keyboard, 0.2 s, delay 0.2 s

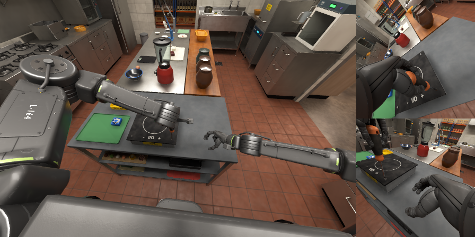R 152 547 275, -52 85 -8, -15 -1 99, 44, tips 12 11 104, 20 67 105, 5 68 105, -8 34 55, -18 33 50. L -25 467 335, 2 100 -2, 6 -3 -100, 24, tips 13 -19 104, 19 -54 105, 6 -57 105, -9 -36 47, -18 -35 43. Base. Head 6 51. Camera 720, 0 78 62, 100 0 0

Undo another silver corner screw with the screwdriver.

L> a3 w5 q30 j1 x15
